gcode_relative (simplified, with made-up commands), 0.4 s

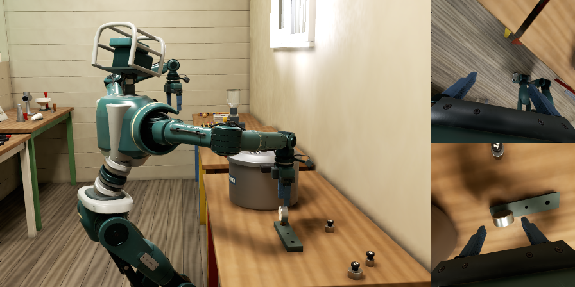R 422 -436 118, 0 0 -100, -42 -91 0, 76. L 401 440 350, 0 0 -100, 0 -100 0, 110. Base. Camera -506 -1622 629, 47 86 -20, 87 -49 -1

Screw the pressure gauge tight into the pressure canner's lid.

T1 G91 G1 X0.5 Y0.6 Z-30.3
